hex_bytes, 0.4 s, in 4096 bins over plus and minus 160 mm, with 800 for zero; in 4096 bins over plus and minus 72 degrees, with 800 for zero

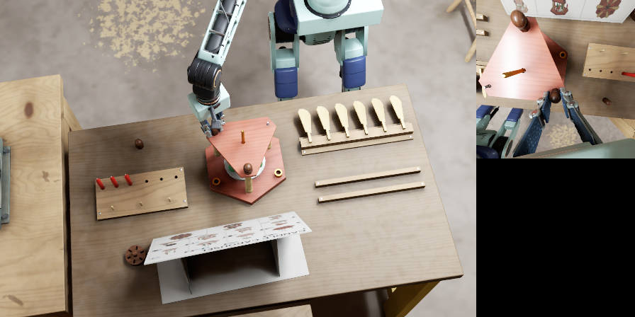R -134 1563 834, 0 100 0, -87 0 -49, 23. Base. Camera 1747, -4 90 43, 100 4 0

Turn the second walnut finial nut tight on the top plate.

7FD7FF8027F9802D0CFF7800800800
